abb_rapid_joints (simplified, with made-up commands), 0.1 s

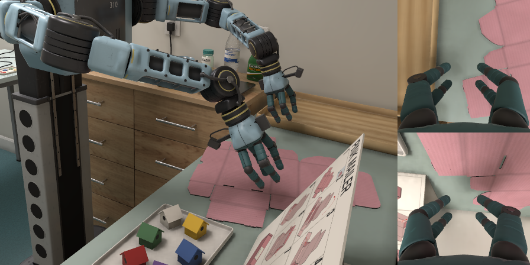R joints 89 25 -106 75 63 -50 -38, 673 -103 897, 58 8 -81, -20 98 -5, 46, tips 19 -31 131, 19 31 131, -19 31 131, -19 -31 131. L joints 84 59 -96 99 63 -65 140, 577 300 894, 43 9 -90, 5 -100 -7, 46, tips 19 31 131, 19 -31 131, -19 -31 131, -19 31 131. Torso joints 681. Base. Camera 903 -867 1313, -44 81 -39, 87 49 5
T_ROB_R: MoveAbsJ [89.3,24.8,-106.0,74.9,62.7,-49.9,-37.6], v10, fine, tool0;
T_ROB_R: g_MoveTo 45.9;
T_ROB_R: Set_thumb [18.6,-31.1,131.0];
T_ROB_R: Set_index [18.6,31.0,130.8];
T_ROB_R: Set_middle [-18.6,31.0,130.8];
T_ROB_R: Set_ring [-18.6,-31.0,130.8];
T_ROB_L: MoveAbsJ [84.0,58.5,-95.5,99.0,62.7,-65.3,139.9], v10, fine, tool0;
T_ROB_L: g_MoveTo 45.9;
T_ROB_L: Set_thumb [18.6,31.2,131.3];
T_ROB_L: Set_index [18.6,-30.9,131.1];
T_ROB_L: Set_middle [-18.6,-30.9,131.1];
T_ROB_L: Set_ring [-18.6,30.8,131.1];
Set_torso [681.2];
Set_base [0.0,0.0,0.0];

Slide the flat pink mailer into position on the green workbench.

T_ROB_R: MoveAbsJ [84.0,22.8,-107.5,65.0,56.7,-38.6,-38.8], v400, fine, tool0;
T_ROB_R: g_MoveTo 46.4;
T_ROB_R: Set_thumb [18.6,-31.3,130.5];
T_ROB_R: Set_index [18.6,31.8,130.7];
T_ROB_R: Set_middle [-18.6,31.8,130.7];
T_ROB_R: Set_ring [-18.6,-31.8,130.7];
T_ROB_L: MoveAbsJ [79.9,52.4,-96.8,93.9,54.4,-59.8,145.9], v300, fine, tool0;
T_ROB_L: g_MoveTo 46.3;
T_ROB_L: Set_thumb [18.6,31.1,130.6];
T_ROB_L: Set_index [18.6,-31.6,130.7];
T_ROB_L: Set_middle [-18.6,-31.6,130.7];
T_ROB_L: Set_ring [-18.6,31.6,130.7];
Set_base [-0.1,0.2,0.0];
